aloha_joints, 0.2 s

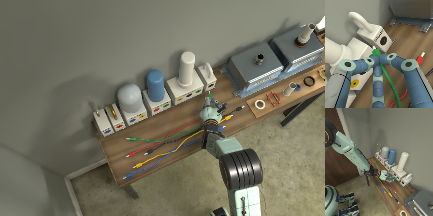R joints 13 28 121 24 -41 148, 565 -213 130, 75 -46 -47, -58 -14 -80, 2, tips 0 -7 144, 9 4 146, -10 3 146. Torso joints 235. Base. Camera 173 210 1414, 33 -16 -93, -44 -90 -1
[0.231, 0.486, 2.108, 0.414, -0.712, 2.576, 0.02, 0.000, -0.007, 0.144, 0.009, 0.004, 0.146, -0.010, 0.003, 0.146, 0.235, 0.000, 0.000, 0.000]

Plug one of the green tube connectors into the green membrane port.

[0.286, 0.580, 2.089, 0.144, -0.806, 2.653, 0.00, 0.000, -0.006, 0.144, 0.003, 0.002, 0.143, -0.003, 0.001, 0.142, 0.235, 0.000, 0.000, 0.000]
